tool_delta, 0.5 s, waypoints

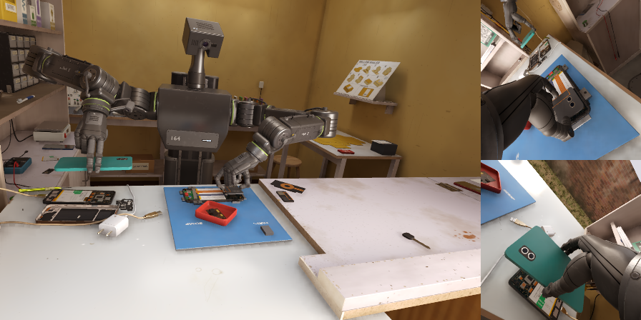R -318 273 699, -8 100 -3, 30 -1 -95, 72, tips 13 -2 105, 20 82 105, 5 82 106, -9 36 47, -19 35 43. L 17 351 800, 0 100 -1, 95 1 31, 27, tips 13 -12 92, 13 -67 92, 5 -38 53, -8 -36 48, -19 -35 43. Base. Camera 375, 4 31 95, 99 -12 0

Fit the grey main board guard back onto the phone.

R500500500500500500485t501535498i499482501m500483499r500500500l501499500 L500501518500500503485t500486496i502515495m500500500r500500500l500500501 B500500500
